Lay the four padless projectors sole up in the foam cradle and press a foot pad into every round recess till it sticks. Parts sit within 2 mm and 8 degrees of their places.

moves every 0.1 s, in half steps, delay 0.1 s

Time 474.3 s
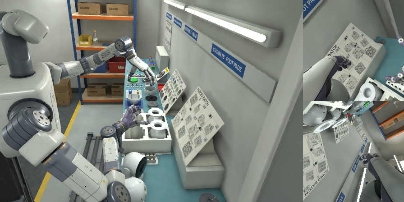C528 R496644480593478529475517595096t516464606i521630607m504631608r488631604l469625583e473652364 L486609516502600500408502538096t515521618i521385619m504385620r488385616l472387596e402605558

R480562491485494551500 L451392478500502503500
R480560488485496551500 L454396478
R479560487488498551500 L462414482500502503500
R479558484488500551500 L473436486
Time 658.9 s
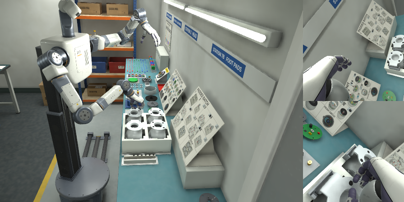C528 R480686571495600498596505526004t518533607i518562608m506544574r490541566l478540559e407661505 L497587640500600500419500559096t515521618i521386619m504385621r487385617l472387596e441592706

hold
R498514501
R498528501
R497530500
R499520498
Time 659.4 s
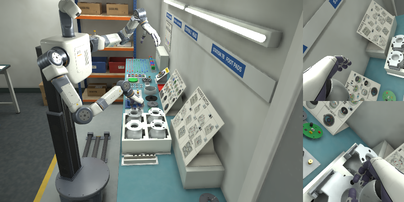C528 R480689572495600498596505526004t518533607i518562608m506544574r490541566l478540559e406662506 L497587640500600500419500559096t515521618i521386619m504385621r487385617l472387596e441592706

R502510499
hold
R499508498
R499508498500500503500i500500501
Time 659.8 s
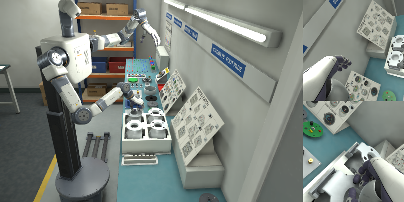C528 R480691572496600498596505526004t518533607i518561607m506544574r490541566l478540559e406662506 L497587640500600500419500559096t515521618i521386619m504385621r487385617l472387596e441591706

hold
hold
hold
R497480497i500501502
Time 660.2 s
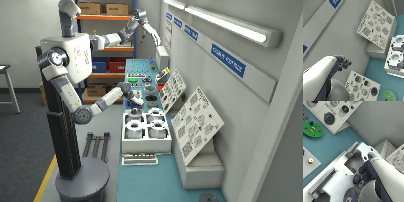C528 R480691572495600499596505526004t518533607i518560607m506544574r490541566l478540559e406662506 L497587640500600500419500559096t515521618i521386619m504385621r487385617l472387596e441592706

R498458488
R501454450500500497500
R499472410502500496500i500500499
R499488379502500496500
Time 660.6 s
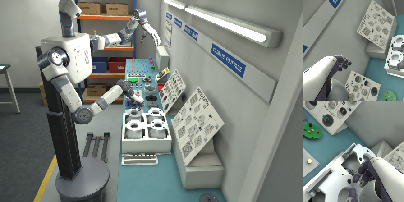C528 R480686570495600499596505526004t518533607i518562609m506544574r490541566l478540559e407661503 L497587640500600500419500559096t515521618i521386619m504385621r487385617l472387596e441592706

R498494372502500496500
R500496371501500494500e448472405
R500498373501500494500
R501500375501500494500
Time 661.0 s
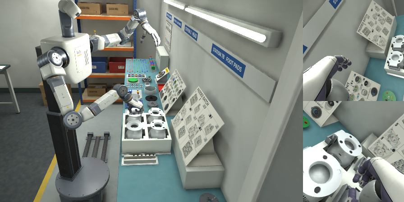C528 R480683545499600499597502526004t517533607i518561608m506544574r490541566l478540559e398658486 L497587640500600500419500559096t515521618i521386619m504385621r487385617l472387596e441591706

R501500372503500495500
R498498372503500495500
R499500369502500496500
R500514373501500494500
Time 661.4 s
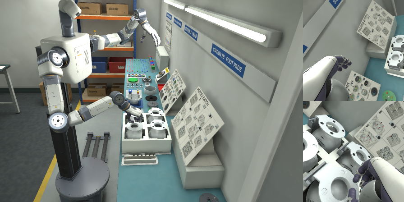C528 R480683521502600501596498526004t517533607i518561608m506544574r490541566l478540559e387651471 L497587640500600499419500559096t515521618i521386619m504385621r487385617l472387596e441591706

R500532383501500494500
R500566415
R500596443
R498620476
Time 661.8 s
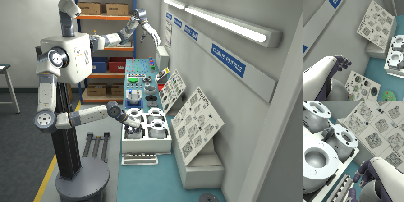C528 R480688499505600501596494526004t517533607i518561608m506544574r490541566l478540559e378645463 L497587640500600500419500559096t515521618i521386619m504385621r487385617l472387596e441591706

R501622492
R500608500
R498588501
R498552501
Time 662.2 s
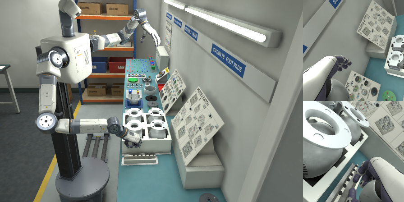C528 R480711496505600502596495526004t517533607i518561608m506544574r490541566l478540559e377650467 L497587640500600500419500559096t515521618i521386619m504385621r487385617l472387596e441591706

hold
hold
R500500500
hold
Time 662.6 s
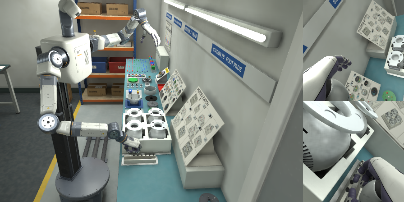C528 R480717496505600501596494526004t517533607i518561608m506544574r490541566l478540559e377652470 L497587640500600500419500559096t515521618i521386619m504385621r487385617l472387596e441591706

R500510500502500499500
R500526500
R500536500
R500536500
R501524502
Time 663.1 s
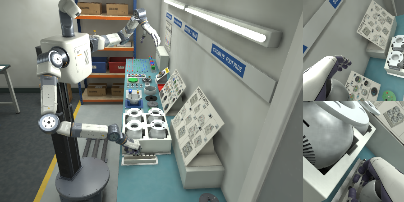C528 R480721496506600502596494526004t517533607i518561608m506544574r490541566l478540559e377653471 L497587640500600500419500559096t515521618i521386619m504385621r487385617l472387596e441591706

hold
hold
hold
hold
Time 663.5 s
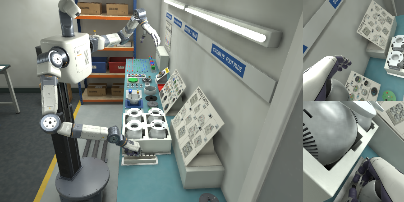C528 R480724496506600502596494526004t517534606i518561608m506544574r490541566l478540559e378654472 L497587640500600500419500559096t515521618i521386619m504385621r487385617l472387596e441591706

Rt500504500i500495500
hold
Ri500495500
Rt501497501i501495500
Rt500499500i500498499
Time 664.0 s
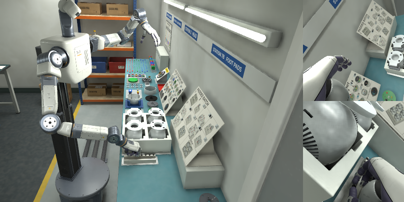C528 R480724496506600502596494526000t517536606i518558608m506544574r490541566l478540559e378654472 L497587640500600500419500559096t515521618i521386619m504385621r487385617l472387596e441591706

Rm500500498r500500498l501500499
Rm500500497l501500498
Rt500501500i500499499r500500498
Rm500500498r500500498
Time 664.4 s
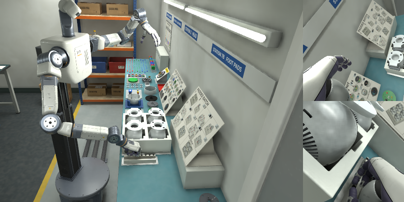C528 R481724496506600502596494526000t517535606i518557608m506544572r490541564l479540558e378654472 L497587640500600500419500559096t515521618i521386619m504385621r487385617l472387596e441591706

Rl500500499
hold
hold
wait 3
R499500498
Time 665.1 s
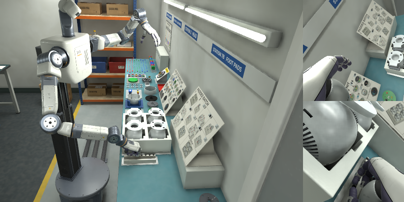C528 R481724496506600502596494526000t517535605i518557608m506544570r490541563l479540557e378654472 L497587640500600500419500559096t515521618i521386619m504385621r487385617l472387596e441591706

hold
R500498500
R500496500
hold
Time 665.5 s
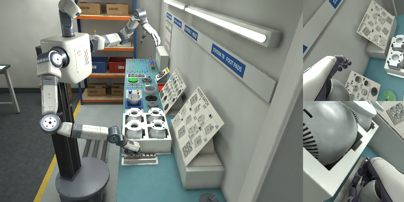C528 R480724496506600502596494526001t517535606i519557608m506544570r490541563l479540557e378654472 L497587640500600500419500559096t515521618i521386619m504385621r487385617l472387596e441591706

R500494500
R500492500t501502500
R502478499
R502460499
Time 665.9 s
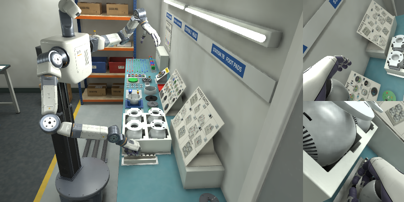C528 R480723496506600502596494526000t517535606i519557608m506544570r490541563l479540557e378653471 L497587640500600500419500559096t515521618i521386619m504385621r487385617l472387596e441591706

R502432499
R500408500
R500390500
R500384503
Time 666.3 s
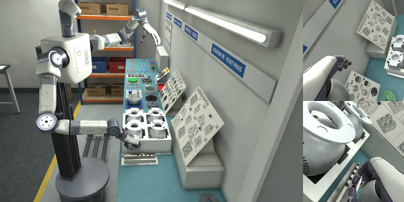C528 R480709496506600502596494526000t518535607i519557608m506544570r490541563l479540557e376650468 L497587640500600500419500559096t515521618i521386619m504385621r487385617l472387596e441591706

R499386514
R494394534
R491414562
R486446590
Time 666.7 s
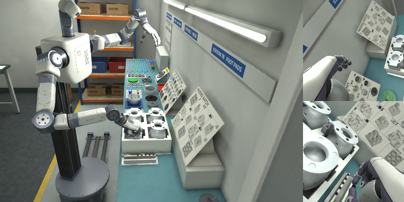C528 R480687500506600502596493526000t518535607i519557608m506544570r490541563l479540557e376645463 L497587640500600500419500559096t515521618i521386619m504385621r487385617l472387596e441591706

R484476609
R482490616
R481498619
R481500619500500503500
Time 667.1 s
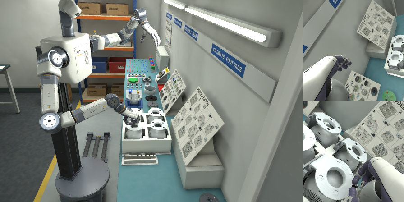C528 R476682520506600502596494526000t518535607i519557608m506544570r490541563l479540557e381650468 L497587640500600500419500559096t515521618i521386619m504385621r487385617l472387596e441591706

R480500617
R480498617
R480498617
R481498619
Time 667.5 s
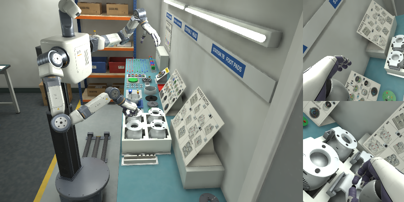C528 R473682543505600502596495526000t518535607i519557608m506544570r490541563l479540557e387658480 L497587640500600500419500559096t515521618i521386619m504385621r487385617l472387596e441591706

R480498617
R480498615498500501500e535526580
R483502599e530518571
R488504574
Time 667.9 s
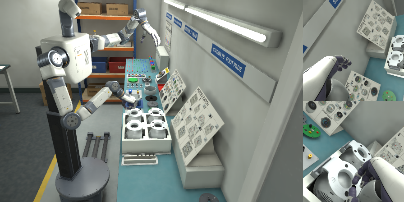C528 R469682565504600501596495526000t518535607i519557608m506544570r490541563l479540557e393664496 L497587640500600500419500559096t515521618i521386619m504385621r487385617l472387596e441591706

R493508545
R495504519
R498502504
hold
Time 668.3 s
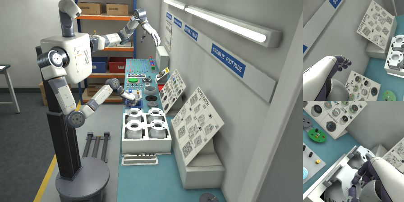C528 R468683573504600501596496526000t518535607i519557608m506544570r490541563l479540557e395666504 L497587640500600500419500559096t515521618i521386619m504385621r487385617l472387596e441591706

hold
R501520502501500502500
R503536503
R501540502500500503500
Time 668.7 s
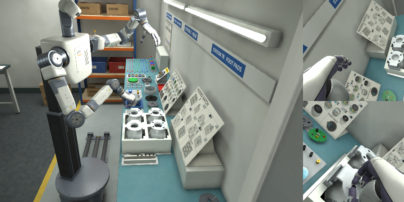C528 R468685573504600501596496526000t518535607i519557608m506544570r490541563l479540557e395666504 L497587640500600500419500559096t515521618i521386619m504385621r487385617l472387596e441591706

R500528500
hold
R500506500
hold
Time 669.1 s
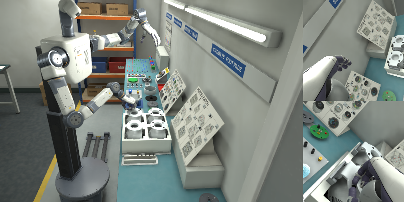C528 R468690573503600501596497526000t518535607i519557608m506544570r490541563l479540557e393667504 L497587640500600500419500559096t515521618i521386619m504385621r487385617l472387596e441591706

hold
hold
Rt500501499i500499500
Rt500499500i500499500
Rt500498500i500502500
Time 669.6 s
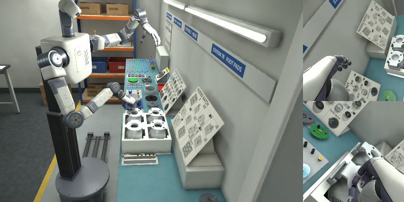C528 R468690573503600501596497526000t518535607i518557608m506544570r490541563l479540557e393667504 L497587640500600500419500559096t515521618i521386619m504385621r487385617l472387596e441591706

Rt500497501i500503500
Rt500499500i499504500m500500501r500500501l500500501
Rm500500502r500500502l500500502
hold
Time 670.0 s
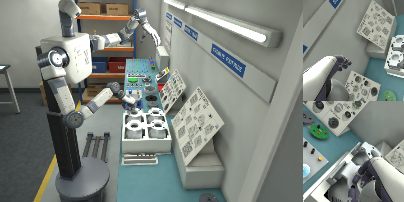C528 R468690573503600501596497526004t518533607i518560608m506544571r490540563l478540557e393667504 L497587640500600500419500559096t515521618i521386619m504385621r487385617l472387596e441591706

Ri500501500m500500502r500500502
R500498500m500500502l501500501
R500494500r500500501
R494488499500500503500
R486482496498500507500
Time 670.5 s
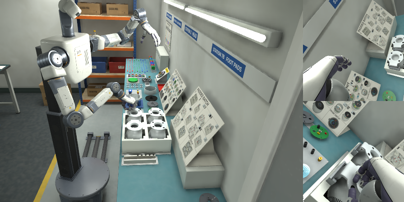C528 R468689573503600501596497526004t518533607i518561608m506544574r490540566l479539559e393667504 L497587640500600500419500559096t515521618i521386619m504385621r487385617l472387596e441591706

R482482494496500511500
R484484493497500513500
R488490495
hold
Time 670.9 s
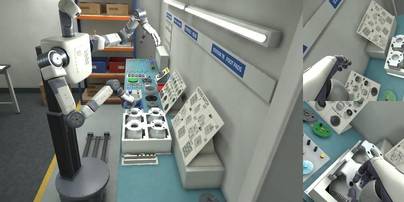C528 R464686572496600499596504526004t518533607i518561608m506544574r490540566l479539559e395667504 L497587640500600500419500559096t515521618i521386619m504385621r487385617l472387596e441591706

R497500500498500501500
hold
R500500500
R502502499
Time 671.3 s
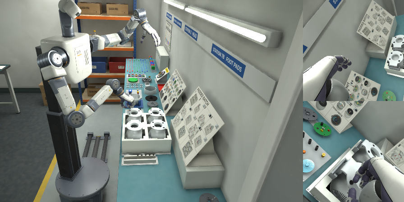C528 R464686572495600499596505526004t518533607i518561608m506544574r490540566l479539559e395667504 L497587640500600500419500559096t515521618i521386619m504385621r487385617l472387596e441591706

R502514499
R502526499
R500528497
R500520497
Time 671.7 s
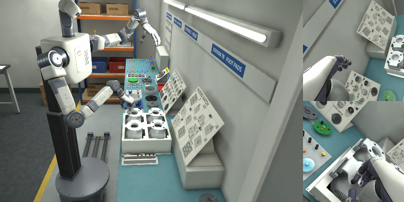C528 R464689572495600499596505526004t518533607i518561608m506544574r490540566l479539559e394667504 L497587640500600500419500559096t515521618i521386619m504385621r487385617l472387596e441591706

R500512500
hold
hold
hold
R500480497i499503502
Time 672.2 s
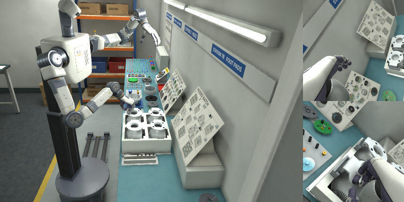C528 R464690572496600499596504526003t518533607i518559606m506544574r490540566l479539559e393667504 L497587640500600500419500559096t515521618i521386619m504385621r487385617l472387596e441591706

R503460487
R514456457
R523472421500500497500i500499500e502478439
R530488395
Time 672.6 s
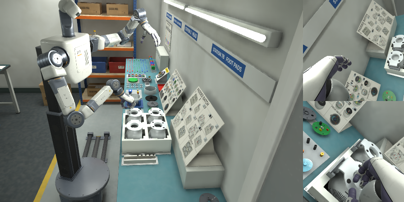C528 R465685569496600499596505526005t518533607i518562608m506544574r490540566l479539559e395666502 L497587640500600500419500559096t515521618i521386619m504385621r487385617l472387596e441591706

R533496385502500496500
R533500385502500496500
R534500387501500494500
R534498387501500494500
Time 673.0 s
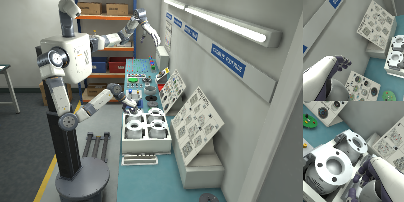C528 R471683548498600500597502526004t518533607i518561608m506544574r490540566l479539559e392661487 L497587640500600500419500559096t515521618i521386619m504385621r487385617l472387596e441591706

R534498387502500496500
R533498385502500496500
R533498385501500494500
R533498385501500494500
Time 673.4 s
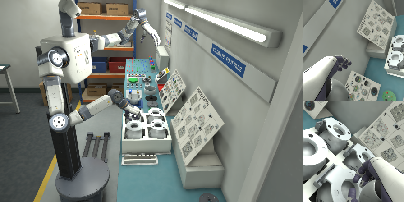C528 R477683527501600500596499526004t518533607i518561608m506544574r490540566l479539559e387654475 L497587640500600499419500559096t515521618i521386619m504385621r487385617l472387596e441591706

R532504388501500494500
R531522397502500496500
R528546407502500496500
R519578435
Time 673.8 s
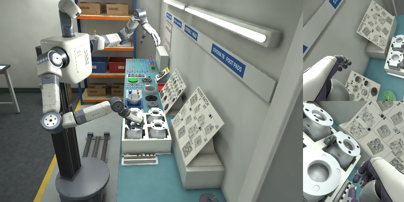C528 R484684505504600501596496526004t518533607i518561608m506544574r490540566l479539559e383648467 L497587640500600500419500559096t515521618i521386619m504385621r487385617l472387596e441591706

R509602464
R503616487
R500614497
R498600501
